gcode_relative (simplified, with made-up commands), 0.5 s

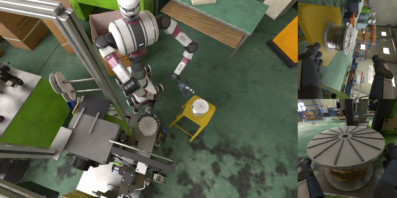R 590 -171 859, 77 -59 -23, -61 -79 0, 126, tips 0 -95 132, 23 94 134, 0 93 134, -23 93 134. L 503 347 785, 93 24 -28, 27 7 96, 126, tips 0 73 145, 23 -72 147, 0 -72 147, -23 -72 147. Camera 857 -296 2112, -35 17 -92, 46 89 -1

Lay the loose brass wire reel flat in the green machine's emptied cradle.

T1 G91 G1 X0.4 Y1.2 Z-0.9
T1 M100 (thumb) 0.0 6.7 4.7
T1 M100 (index) 0.0 -4.1 1.8
T1 M100 (middle) 0.0 -4.8 2.5
T1 M100 (ring) 0.0 -5.2 2.6
T2 G91 G1 X1.3 Y-0.5 Z-1.3
